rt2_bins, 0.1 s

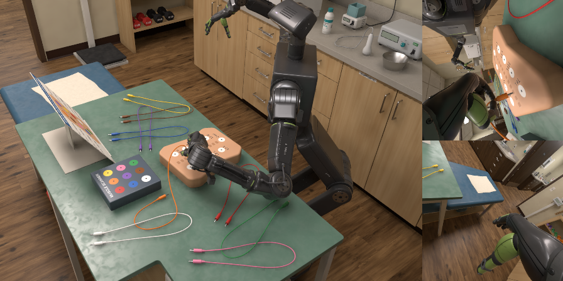R 400 -429 1109, -1 1 -100, 99 -16 -1, 96, tips 15 -12 123, 21 106 124, 4 106 125, -13 107 122, -28 104 102. L 381 381 1013, 73 -40 -55, 47 88 -2, 0, tips 17 -34 107, 19 -49 108, 6 -45 63, -10 -43 56, -22 -42 51. Base. Camera 93 1521 1989, 13 -77 -62, -98 -18 1

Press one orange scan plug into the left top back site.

0 128 128 128 128 128 128 0 128 128 128 128 128 128 128 128 128 128 128 128 128 128 128 128 128 128 128 128 128 255 128 128 128 128 128 128 128 128 128 128 128 128 128 128 128 128 128 128
